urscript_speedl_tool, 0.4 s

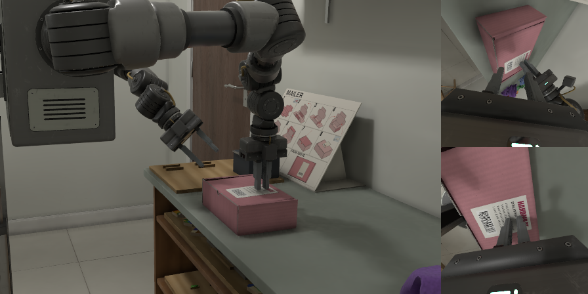R 111 374 1268, 0 100 7, 93 -3 36, 12. L -29 317 1329, 72 63 -30, 69 -70 18, 44. Camera 1264, 0 22 98, 100 -2 0

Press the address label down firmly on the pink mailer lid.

speedl(in_tool([-0.002, -0.012, 0.020, 0.00, 0.00, 0.00]), a=5) # right
rq_move(228) # right
speedl(in_tool([0.106, 0.037, -0.091, 0.27, 0.04, -0.01]), a=5) # left
rq_move(150) # left
